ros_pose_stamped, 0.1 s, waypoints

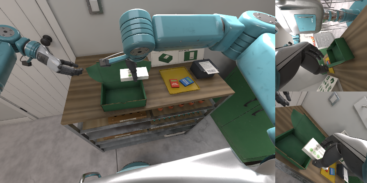R 452 -65 239, -2 -9 -100, 100 -3 -1, 51, tips 15 14 124, 21 80 125, 4 80 125. L 557 178 213, 36 -67 -65, 88 47 0, 34, tips 15 -23 124, 21 -71 126, 4 -72 126. Base. Camera 125 -14 544, 60 -12 -79, -20 -98 0
right_pose: {position: {x: 0.4521, y: -0.0650, z: 0.2385}, orientation: {x: 0.718, y: 0.694, z: -0.038, w: 0.028}}
right_gripper: {position: 0.0508}
right_thumb: {thumb_x: 0.0155, thumb_y: 0.0139, thumb_z: 0.1243}
right_index: {index_x: 0.0210, index_y: 0.0798, index_z: 0.1253}
right_middle: {middle_x: 0.0041, middle_y: 0.0798, middle_z: 0.1253}
left_pose: {position: {x: 0.5573, y: 0.1776, z: 0.2132}, orientation: {x: 0.467, y: 0.778, z: -0.218, w: 0.360}}
left_gripper: {position: 0.0337}
left_thumb: {thumb_x: 0.0150, thumb_y: -0.0226, thumb_z: 0.1244}
left_index: {index_x: 0.0209, index_y: -0.0712, index_z: 0.1258}
left_middle: {middle_x: 0.0040, middle_y: -0.0715, middle_z: 0.1255}
base: {forward: 0.0000, left: 0.0000, turn_left: 0.000}

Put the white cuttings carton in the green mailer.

right_pose: {position: {x: 0.4600, y: -0.0307, z: 0.1955}, orientation: {x: 0.703, y: 0.710, z: -0.030, w: 0.032}}
right_gripper: {position: 0.0368}
right_thumb: {thumb_x: 0.0155, thumb_y: 0.0207, thumb_z: 0.1236}
right_index: {index_x: 0.0209, index_y: 0.0753, index_z: 0.1247}
right_middle: {middle_x: 0.0042, middle_y: 0.0765, middle_z: 0.1243}
left_pose: {position: {x: 0.5584, y: 0.1780, z: 0.2144}, orientation: {x: 0.467, y: 0.780, z: -0.215, w: 0.357}}
left_gripper: {position: 0.0338}
left_thumb: {thumb_x: 0.0152, thumb_y: -0.0224, thumb_z: 0.1251}
left_middle: {middle_x: 0.0040, middle_y: -0.0716, middle_z: 0.1255}
base: {forward: 0.0003, left: 0.0000, turn_left: 0.000}
